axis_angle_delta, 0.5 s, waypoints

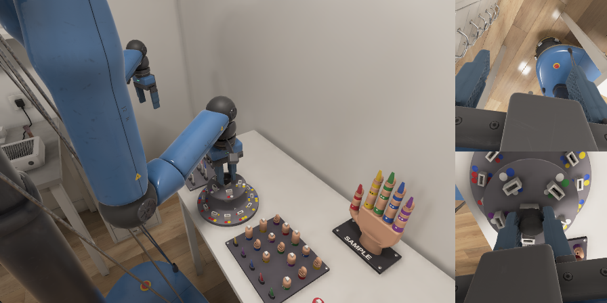R 361 -142 108, 0 0 -100, 96 -29 0, 29. L 444 425 157, 0 0 -100, 9 -100 0, 94. Base. Camera -40 -596 634, 55 60 -58, 71 -70 -5

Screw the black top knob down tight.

right position: 0.0 0.0 0.0; rotation: 0.00 0.00 -1.00 67.7; gripper: 0.0
left position: 0.0 0.0 0.0; rotation: 0.93 -0.35 0.09 0.1; gripper: 9.4
base: 0.0 0.0 0.0
